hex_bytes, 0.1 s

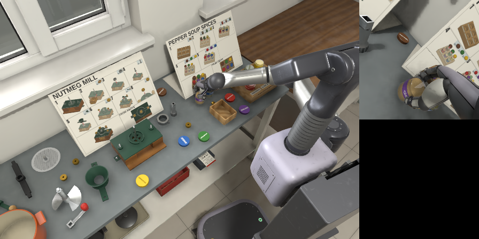R 102 969 891, 0 100 0, -49 0 87, 40, tips 13 13 105, 19 66 105, 4 65 105, -8 34 52. Base. Camera 1019, 0 79 61, 100 0 0

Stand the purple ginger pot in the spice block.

7C97F470880280280FB058008008008008008008008008008008007EE800800800
